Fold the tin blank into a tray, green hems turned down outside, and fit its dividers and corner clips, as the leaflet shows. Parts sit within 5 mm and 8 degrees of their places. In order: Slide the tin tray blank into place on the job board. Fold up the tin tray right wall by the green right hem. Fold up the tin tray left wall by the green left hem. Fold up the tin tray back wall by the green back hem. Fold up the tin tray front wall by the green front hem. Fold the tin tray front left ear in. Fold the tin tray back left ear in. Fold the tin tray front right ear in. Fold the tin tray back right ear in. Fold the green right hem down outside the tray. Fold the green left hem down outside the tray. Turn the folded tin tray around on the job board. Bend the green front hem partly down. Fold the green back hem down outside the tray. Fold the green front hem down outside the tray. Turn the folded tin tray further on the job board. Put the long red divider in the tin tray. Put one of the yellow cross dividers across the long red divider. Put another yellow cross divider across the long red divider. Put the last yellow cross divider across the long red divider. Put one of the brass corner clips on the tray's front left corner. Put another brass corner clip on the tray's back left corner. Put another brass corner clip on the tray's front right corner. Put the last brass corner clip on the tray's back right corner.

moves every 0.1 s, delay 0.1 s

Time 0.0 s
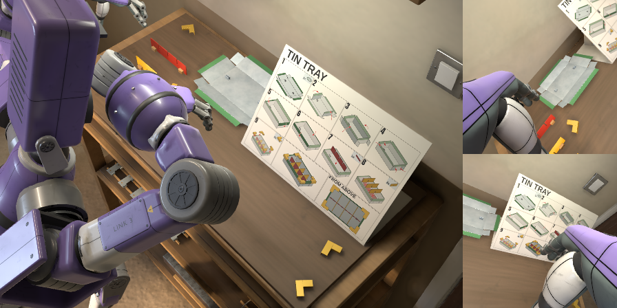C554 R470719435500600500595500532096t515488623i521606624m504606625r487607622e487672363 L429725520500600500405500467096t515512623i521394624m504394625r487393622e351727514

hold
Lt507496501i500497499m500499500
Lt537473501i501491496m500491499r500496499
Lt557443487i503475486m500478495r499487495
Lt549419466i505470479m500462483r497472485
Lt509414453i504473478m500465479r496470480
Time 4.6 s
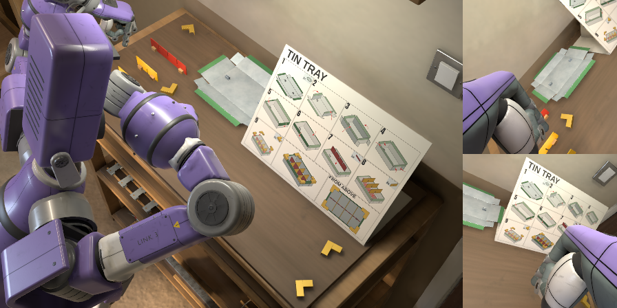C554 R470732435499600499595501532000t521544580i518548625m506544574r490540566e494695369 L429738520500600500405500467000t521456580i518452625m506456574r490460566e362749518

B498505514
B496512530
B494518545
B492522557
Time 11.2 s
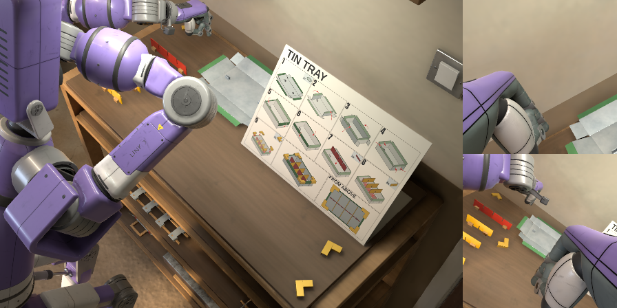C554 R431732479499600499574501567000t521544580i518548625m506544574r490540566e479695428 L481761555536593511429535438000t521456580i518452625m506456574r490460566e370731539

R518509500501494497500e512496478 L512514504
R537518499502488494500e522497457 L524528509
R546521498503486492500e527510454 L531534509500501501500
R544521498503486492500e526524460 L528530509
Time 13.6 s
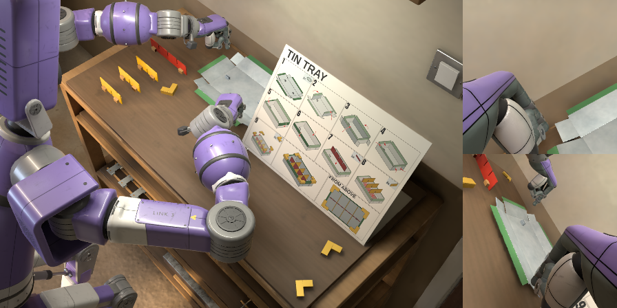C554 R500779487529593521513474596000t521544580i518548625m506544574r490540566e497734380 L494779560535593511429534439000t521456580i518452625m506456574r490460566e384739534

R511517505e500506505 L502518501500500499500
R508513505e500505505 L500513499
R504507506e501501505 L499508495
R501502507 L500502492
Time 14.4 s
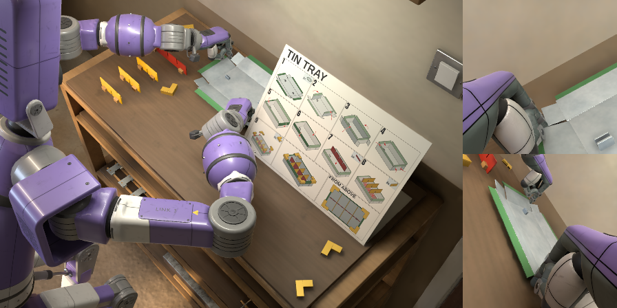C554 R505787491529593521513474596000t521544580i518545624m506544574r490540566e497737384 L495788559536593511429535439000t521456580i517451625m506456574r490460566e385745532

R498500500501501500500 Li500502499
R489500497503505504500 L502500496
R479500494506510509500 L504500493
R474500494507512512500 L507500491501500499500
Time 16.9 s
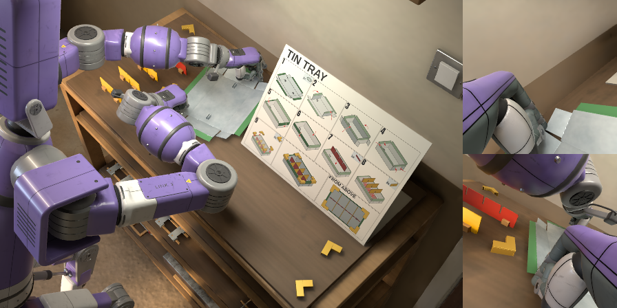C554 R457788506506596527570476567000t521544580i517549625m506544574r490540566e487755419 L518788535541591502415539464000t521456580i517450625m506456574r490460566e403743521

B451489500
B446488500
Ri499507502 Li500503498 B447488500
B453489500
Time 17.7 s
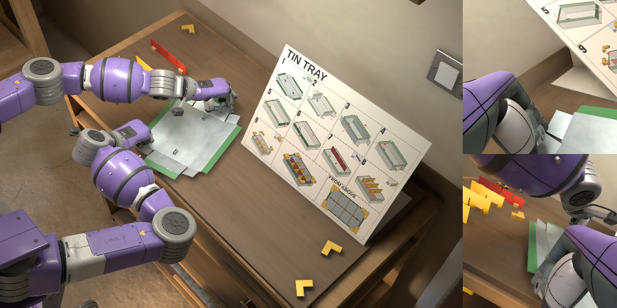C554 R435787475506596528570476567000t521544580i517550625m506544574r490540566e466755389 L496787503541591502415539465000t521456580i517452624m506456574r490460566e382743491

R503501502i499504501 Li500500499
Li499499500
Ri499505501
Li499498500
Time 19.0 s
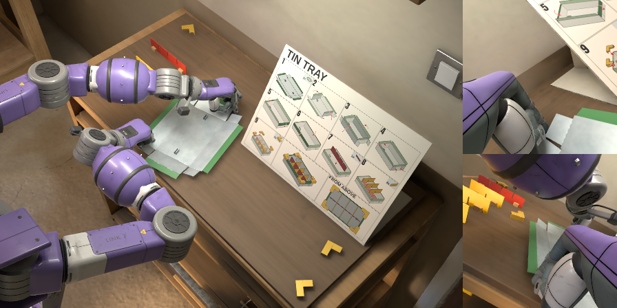C554 R436788476506596527570476567000t521544580i517549625m506544574r490540566e466755389 L500788504540592502415538464000t521456580i517452625m506456574r490460566e386743488

R502500500i499500500 L495501500i500500501
R503500495499499501500i500499500 L491501501500499501500i500501500
R505500482499498502500i500497499 L485500505499497501500
R507500470499497502500i500497499 L481499508498494501500
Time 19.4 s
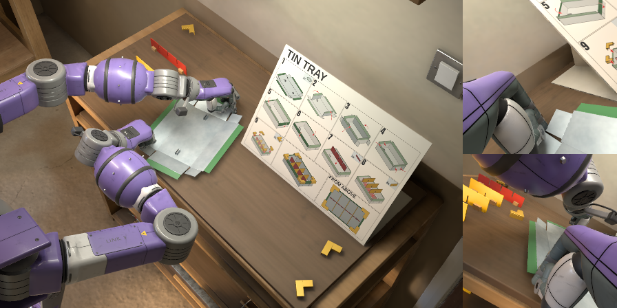C554 R437788474505596527569477568000t521544580i517548624m506544574r490540566e467754388 L497788505540592503415538463000t521456580i517450625m506456574r490460566e384743489

R509500466499496502500i500497499 L478500509498493502500i500503499
R510500467498496502500i499500500 L476500507498493503500
R513500468498496502500i500499500 L474500506498493503500e479498514
R515500468499496502500i500501500 L472500504498493502500i501503499e478498514
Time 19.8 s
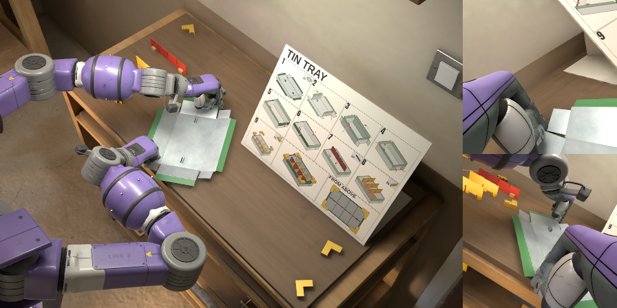C554 R441788460501597525566481572000t521544580i518545623m506544574r490540566e472753373 L487788509537593504419534453000t521456580i517451625m506456574r490460566e376744495

R517500469499496502500i500501500 L471500502498493502500
R519500471499496502500i499500500 L470500499497493503500
R522500473i499503501 L468500497497494503500i500503499
R524500475500498500500i499502501 L467501494498496503500
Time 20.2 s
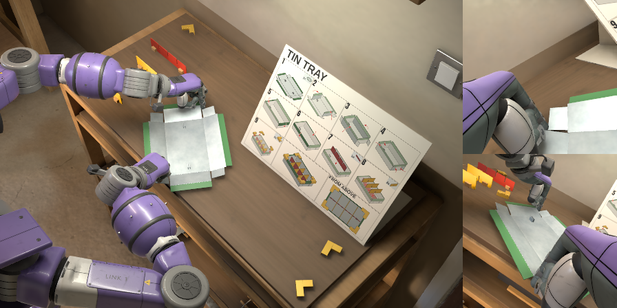C554 R449788446497597524562483576000t521544580i518544622m506544574r490540566e474749353 L474788509533594505423530443000t521456580i518451625m506456574r490460566e365744501

R525500478i500501500 L467501491498497503500
R525500481500499500500 L468500488498497503500e477496508
R527500484 L468500486498497503500i501504499e478495507
R523500486501499500500i500501501 L474500489498498503500
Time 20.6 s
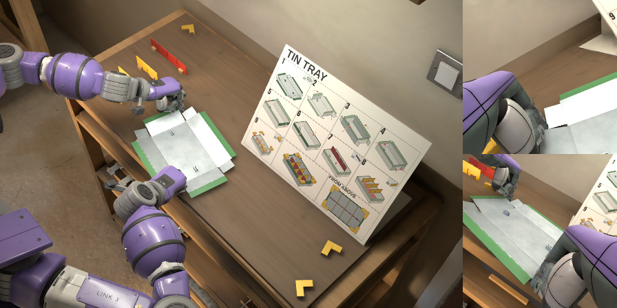C554 R459788437496597524561483578000t521544580i518543622m506544574r490540566e471744336 L459788505530595504425526439000t521456580i517452625m506456574r490460566e354744505

R511500489 L487501499
R503495491i500499500 L497495505
R500484494i499501501 L500482506
R499480497i499503502 L500477503i499499500
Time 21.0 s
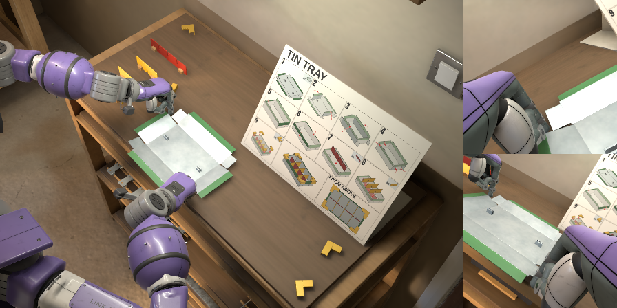C554 R464786432496597525560482578000t521544580i518543623m506544574r490540566e469741327 L454786505528596503426523437000t521456580i518455624m506456574r490460566e349743507

R499488499i499504502 L500486501i499498501
R500497500 Li499497501
hold
hold
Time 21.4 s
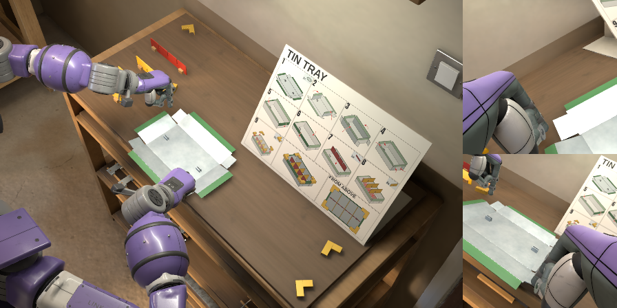C554 R464781432496597525560482578000t521544580i517547624m506544574r490540566e469739327 L454781505527596503426523437000t521456580i517452624m506456574r490460566e349740507

R504499501500501502500 L507502481497503498500
R510499502502502504500 L514505463494506496500e510506497
R522500503504503508500 L516504460494507495500e512506496
R532501504506505512500 L514502464494506495500e511507496
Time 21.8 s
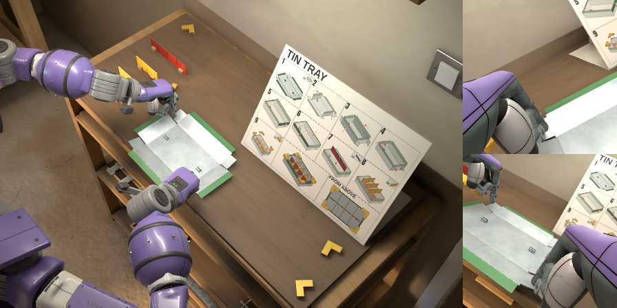C554 R467781433492596527562484576000t521544580i517548624m506544574r490540566e469738326 L458782495531595496423523440000t521456580i517452625m506456574r490460566e351742506

R537501505508507513500 L512501467494505496500
R539501505508507513500 L512501468495506496500
R539501505508506513500 L512500468495506496500
R537502505507506513500 L511503469494505496500
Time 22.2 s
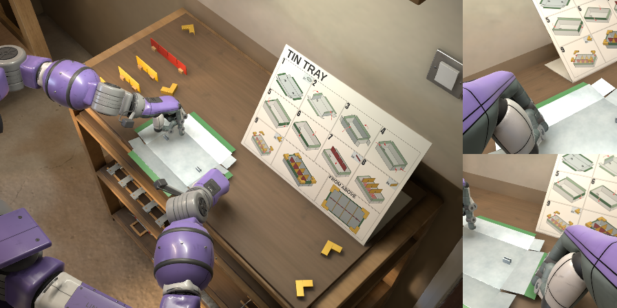C554 R482781435477589539572489569000t521544580i517548624m506544574r490540566e468738324 L464782480536592486419523446000t521456580i517452625m506456574r490460566e356745504

R528507503506506511500 L508514477494505496500
R517513502505505507500 L505524487495505496500e499515496
R506519501502502503500 L502526494497504498500
R500521502e501503503 L500523498
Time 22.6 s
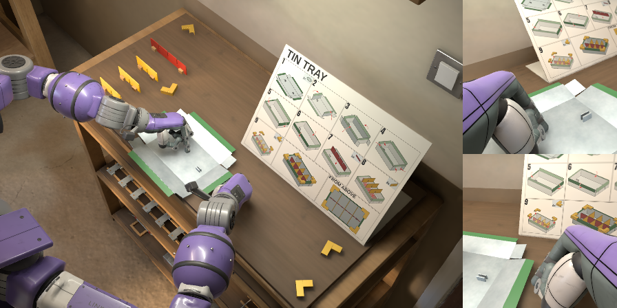C554 R493785437468582548578494562000t521544580i517548624m506544574r490540566e468740326 L467788471540588476417524450000t521456580i517453624m506456574r490460566e359751502

R493515508 L499522499i500501500
R489504515
R487497517500500501500i500499500 Li500499500
R488491515
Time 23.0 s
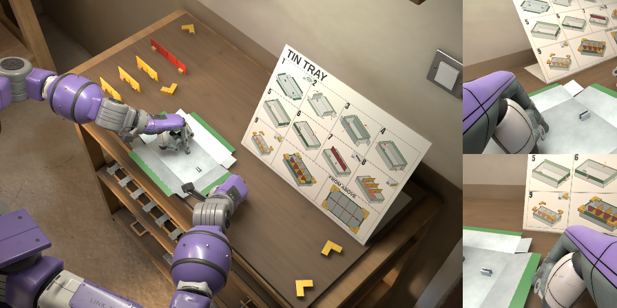C554 R490789440468582548578494562000t521544580i517546624m506544574r490540566e469741329 L468788471542587475417526451000t521456580i518454624m506456574r490460566e358752502

R487487517i500501500 L499521499499500503500i500499500
R487487516
R487490516
R487491517
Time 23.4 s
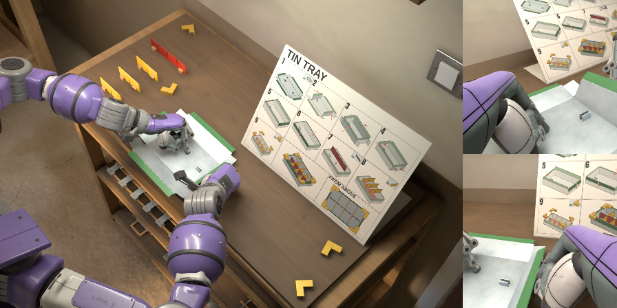C554 R485784446467581548578494562000t521544580i517546624m506544574r490540566e471742332 L468789471542587475417526451000t521457580i518455623m506456574r490460566e358752502

R487493517 Li499498501
R487495516i499503501 Li499497501
R490497512
R495497507i499504501 Li499495502
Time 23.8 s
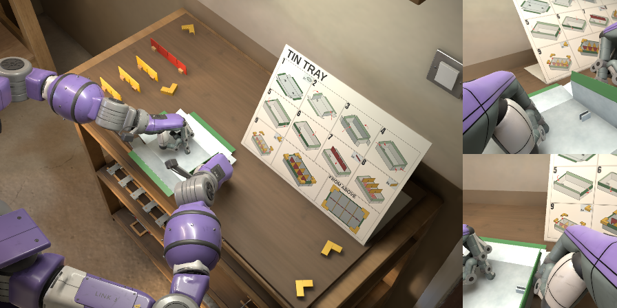C554 R481782450468582548579495562000t521544580i517546624m506544574r490540566e472743337 L468788471542587475417526451000t521457580i518455623m506456574r490460566e358752502

R503494498i499504501 L498520498
R512488488 L498516499498499503500
R513478488501498499500i499504501 L498499501496497504500i498494502
R505474497501497498500i500503501 L495482505494495504500i498494502
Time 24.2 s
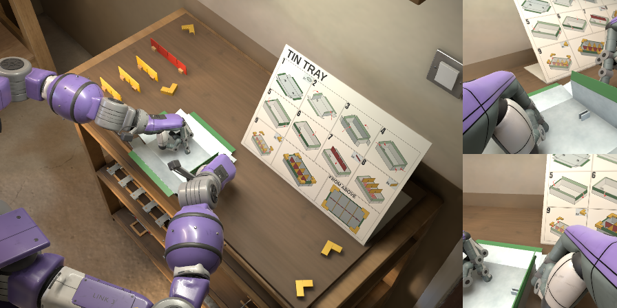C554 R483778447467581548578494562000t521544580i517547624m506544574r490540566e471741334 L467788470542587474417525450000t521456580i517452625m506456574r490460566e358752502

R493479511501497497500i500502501 L485477518493495502500i499497501
R483490521501497497500i500501500e506498517 L471486530493495501500i500502499e467486512
R479496527501497497500 L465495536493495501500i501504499e458488512
R479499527501498498500i500499500 L465499536493495501500e458491508
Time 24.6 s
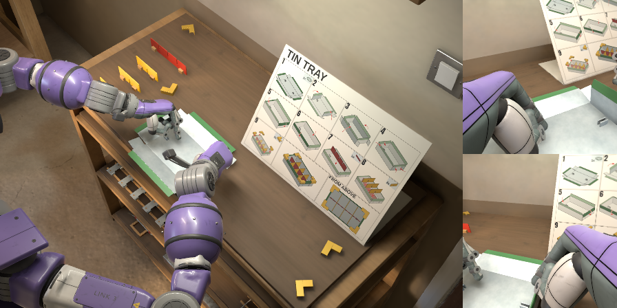C554 R480771453468582548574490566000t521544580i517548625m506544574r490540566e472739337 L458782479541585468421516441000t521456580i517450625m506456574r490460566e350748505

R480501526501498498500i500498500 L466500535494495501500e459492505
R480502526502497498500 L466501535494495501500e459490503
R480506526502497497500i500499500 L466501534494496501500
R483512523501497497500i500502501 L471501530494496501500
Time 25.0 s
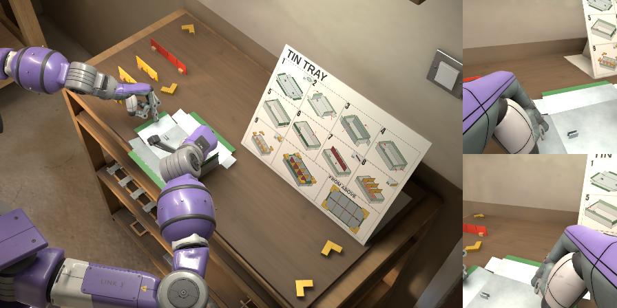C554 R471771465469582549571486569000t521544580i518546624m506544574r490540566e475741348 L443782495543583463425510434000t521456580i517452625m506456574r490460566e332744508

R490525513501497497500 L482502519
R497535504502497497500i500501500 L494503507
R500537500502497498500 L500506500
R500534500501498498500 L501511499
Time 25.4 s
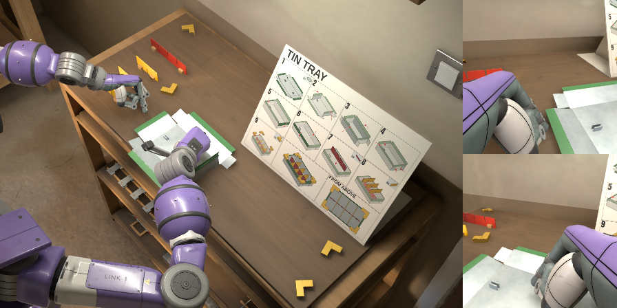C554 R467783469471582549567482572000t521544580i518546624m506544574r490540566e474748353 L437783501543581461427506432000t521456580i517452625m506456574r490460566e323742508

R500529500 L500516499
R499523500i500502501 L501518498
R499524498498500501500i499504501 L508512492
L515503487
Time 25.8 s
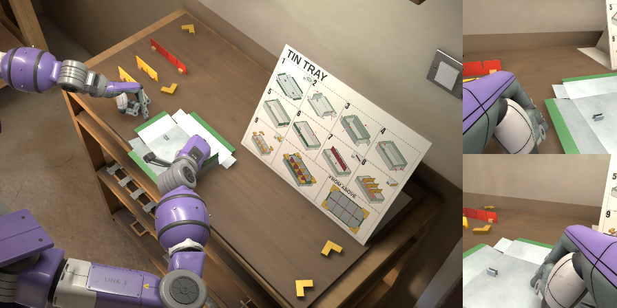C554 R467789470472581551566477572000t521544580i518545624m506544574r490540566e473753353 L437789500543581461427507432000t521456580i518452625m506456574r490460566e323745507

R500524499 L515496487
Ri498507502 L514490485499500500500
L515486486
L515487485e514495502
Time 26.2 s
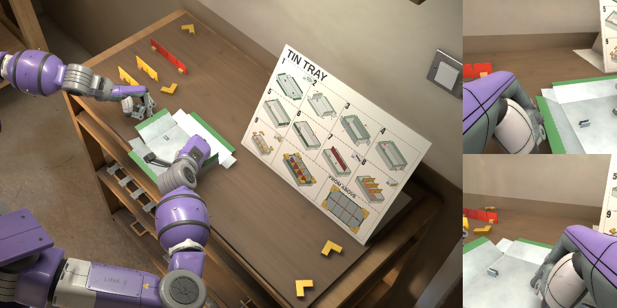C554 R467789470471581551565477572000t521543581i518544623m506544574r490540566e473753353 L442786495544581462428506431000t521456580i517452624m506456574r490460566e328746507

Ri498508503 L515490486
L515492486i499499500
Ri498506502 L516494485
Ri498506502 L515496485
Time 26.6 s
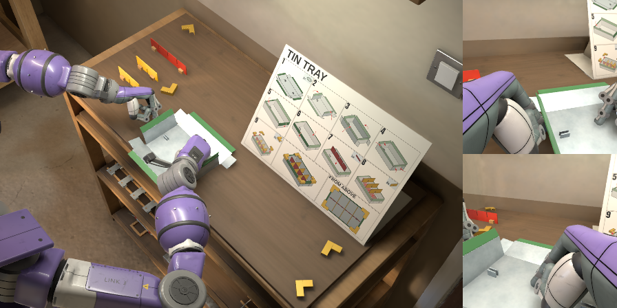C554 R467789470471581552565477572000t521544580i518546624m506544574r490540566e473753353 L447782489543581462428506431000t521456580i517453624m506456574r490460566e334745508

L511497490i499498501
Ri498508502 L507497493
Ri497509503 L498494503
L489491514
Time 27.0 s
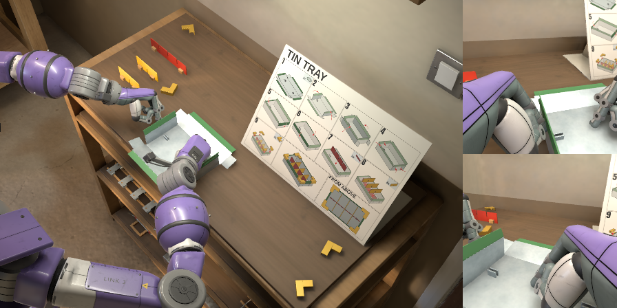C554 R467789470471581551565477572000t521544580i518545624m506544574r490540566e473753353 L448781488543582462428506431000t521456580i517451625m506456574r490460566e337746508

L490492515
Ri497508502 L496499508i500501500
Ri497509502
hold
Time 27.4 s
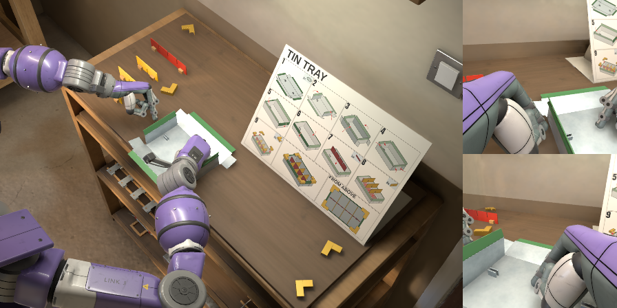C554 R467788470471581552565477572000t521544580i517546624m506544574r490540566e473753353 L445779491543581461427506431000t521456580i517451625m506456574r490460566e332744508

Ri497512503 Li500501500
Ri497509503
Ri496514504 L502502503
Ri497509503 L503503504
Ri496512504
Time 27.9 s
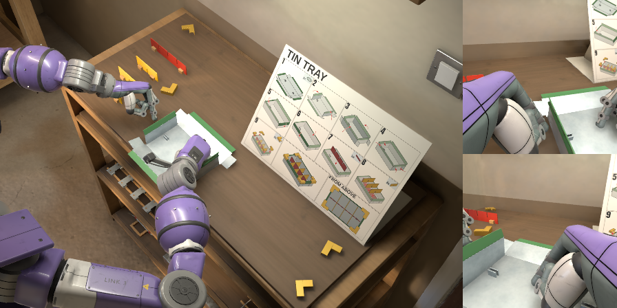C554 R467789470471581552565477572000t521544580i517547624m506544574r490540566e473753353 L445779492543581461427506431000t521456580i517452624m506456574r490460566e332744508

Ri497508503
Ri497511503
Ri497509502
L503498502500501501500
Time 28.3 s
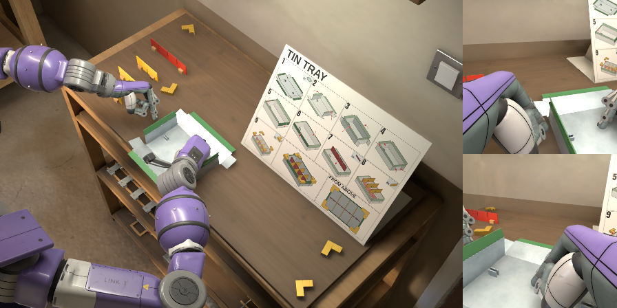C554 R467789470471581552565477572000t521544580i517546624m506544574r490540566e473753353 L445779492543581461427506431000t521456580i517452624m506456574r490460566e332744508

L510483502503504505500
L520472501506508509500e529475503
L535479499508509510500e546478499
Ri497510503 L546493500508509510500e556485493
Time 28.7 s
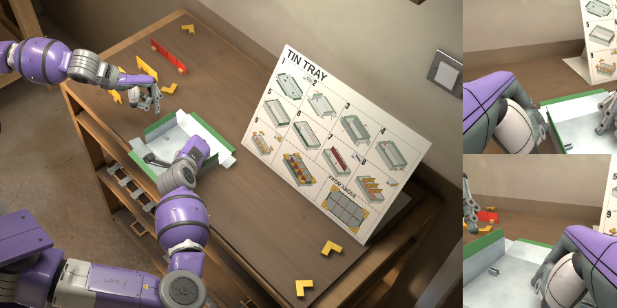C554 R467789470471581551565477572000t521544580i518546624m506544574r490540566e473753353 L448772492536586463423504436000t521456580i517452624m506456574r490460566e338739509

L552500500507509509500e561488487
L552501500507508509500
Ri497511503 L552501500508508509500
L552502500508508509500
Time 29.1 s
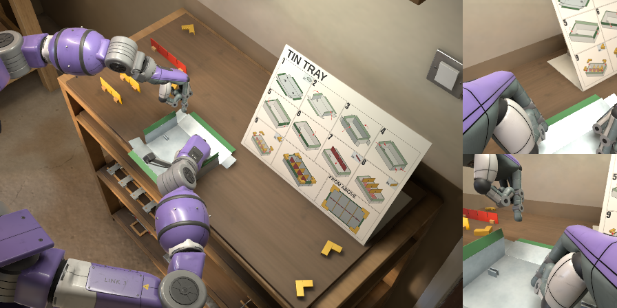C554 R467789470471581552565477572000t521544580i517546624m506544574r490540566e473753353 L468770492518593469415499448000t521456580i517452624m506456574r490460566e364733503

Ri497512503 L547507500507508508500
L541512500507508508500
L527526501507507508500
R501525499i497512503 L512539501507506507500
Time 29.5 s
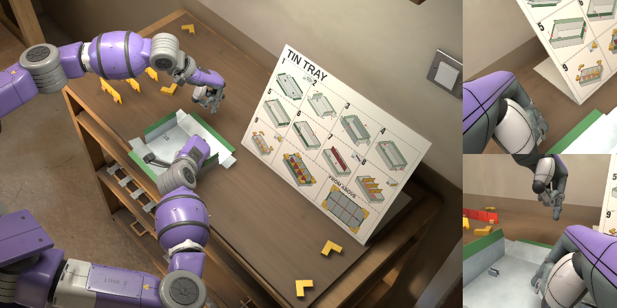C554 R467789470471581552565477572000t521544580i517546624m506544574r490540566e473753353 L487772491502597478409492459000t521456580i517452624m506456574r490460566e390730485

Ri497512503 L504542502505504505500
L502534501
Ri497513503 L496520496
L488507490e479500525
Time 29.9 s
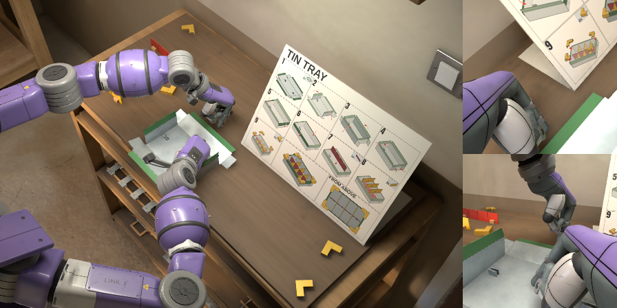C554 R467789470471581552565477572000t521544580i517547624m506544574r490540566e473753353 L489787490493599485407488464000t521456580i517452624m506456574r490460566e397736477

L485499489
Ri496514503 L487493490
L489490490i501505499
L489488488i502512497
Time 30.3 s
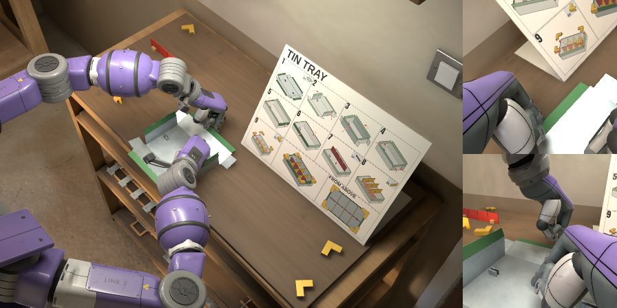C554 R467789470471581552565477572000t521544580i518546624m506544574r490540566e473753352 L484787487494599485408489463000t521456580i515439628m506456574r490460566e389735486

L488489486i503519496
L485492484i504524495
L483498482i504526495
Ri496516504 L484501483i504524494
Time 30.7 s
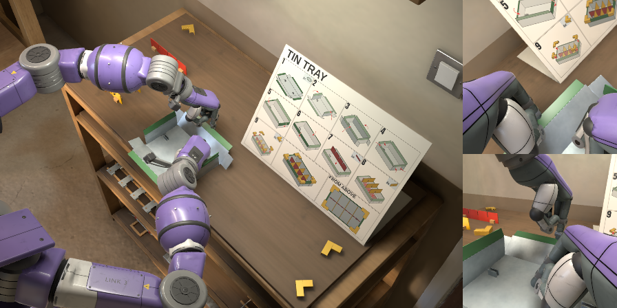C554 R467789470471581551565477572000t521544580i518546624m506544574r490540566e473753352 L479781483495599486408490463000t521456580i515435628m506456574r490460566e384732491

Ri496516504 L490501490i503517494
Ri496516504 L497501496i503517493
L508497505499502501500i502518493
L520491514500503500500i502519492
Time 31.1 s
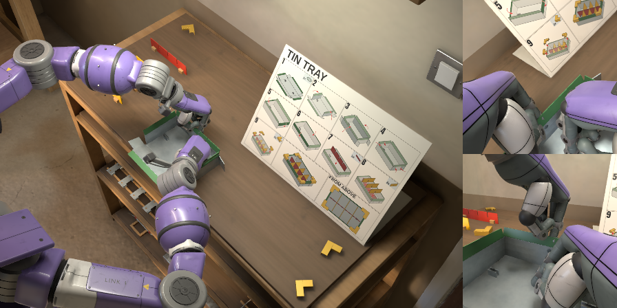C554 R467789470471581552565477572000t521544580i517546624m506544574r490540566e473753352 L474781479494599485408489463000t521456580i518447626m506456574r490460566e381731493

L518481514502507497500i502516493
Ri496516504 L507474507504512495500i500505498e498488502
L491480500505515493500i499493503e481491515
L478491494505516493500i499493503
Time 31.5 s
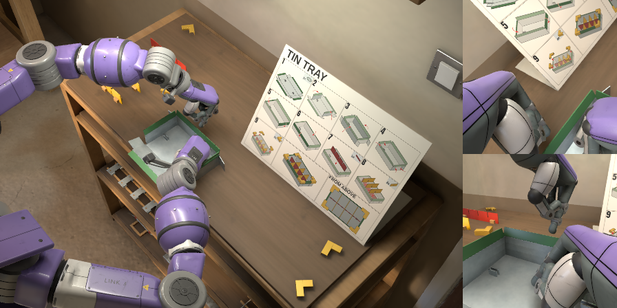C554 R467788470471581552565477572000t521544580i517547624m506544574r490540566e472753352 L479773482496599489404493473000t521457581i519460622m506456574r490460566e384729491

Ri495519504 L471499491505516493500i499494502
Ri496516504 L469501490505516493500i499498501
Ri495520504 L468502491505516494500i500498501
Ri495519504 L468502491505517494500
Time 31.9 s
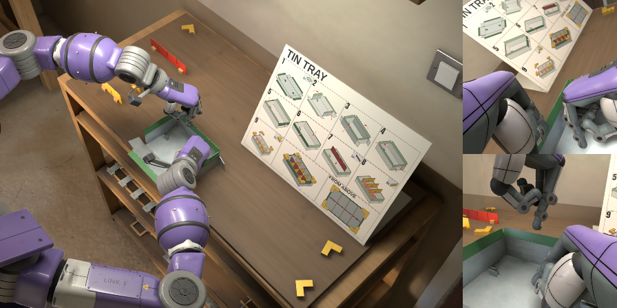C554 R467788470471581552565477572000t521544580i517548624m506544574r490540566e472753352 L468770479506600498400506497000t521456580i517453624m506456574r490460566e369730501

L470503488505517494500e468503512
L472503484505516494500e471502509
Ri496518503 L478502480504516494500e478503506
L483502476504516494500
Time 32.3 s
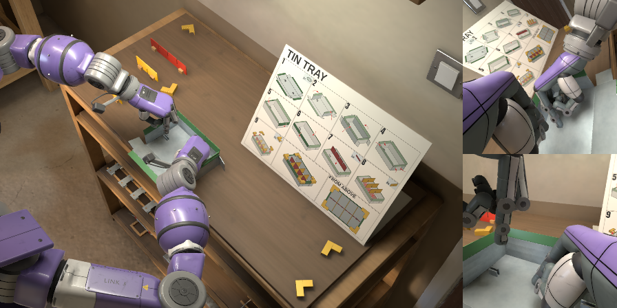C554 R467788469471581552565477572000t521544580i517549625m506544574r490540566e472753352 L454770472517598504404516523000t521456580i518452625m506456574r490460566e354732506

Ri497513503 L485503472505516494500
Ri497511503 L485502470505516494500
Ri497509503 L485502470505517494500
Ri497507503 L486502470505517494500
